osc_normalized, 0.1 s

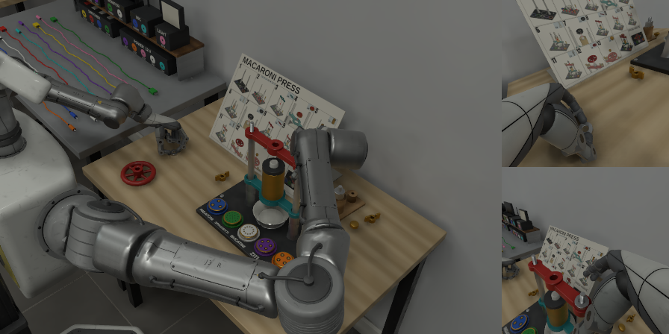R 603 -256 1055, -15 49 -86, 92 38 6, 95, tips 10 -4 134, 26 106 136, 7 107 135, -11 43 71. L 577 252 764, -12 -37 -92, -95 30 0, 8, tips 17 -35 122, 19 -69 122, 7 -48 68, -11 -47 60. Base. Camera -134 -847 1869, 52 53 -67, 73 -68 2

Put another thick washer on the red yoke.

[0.013, -0.004, 0.052, -0.001, 0.001, 0.007, -0.49, 0.003, 0.018, 0.003, 0.000, -0.020, 0.000, 0.000, -0.023, 0.000, 0.000, 0.000, 0.000, 0.002, -0.019, 0.059, -0.004, -0.003, 0.007, 1.00, 0.000, 0.000, 0.000, 0.000, 0.001, 0.008, 0.000, 0.000, 0.000, 0.000, 0.000, 0.000, 0.000, 0.000, 0.000]
